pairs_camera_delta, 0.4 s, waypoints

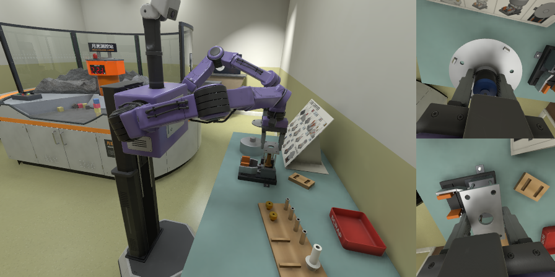R 266 33 840, -1 92 39, 97 11 -22, 60. L 304 -97 1067, -2 92 40, -24 38 -89, 43. Base. Camera 507, 2 -92 -40

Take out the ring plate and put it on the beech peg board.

R: position x=-10 y=+8 z=-76 rotation rx=+0.4 ry=-2.3 rz=-0.9 grip=-10 | L: position x=+0 y=-1 z=-1 grip=-10 | base forward=+0 left=+0 turn_left=+0.0
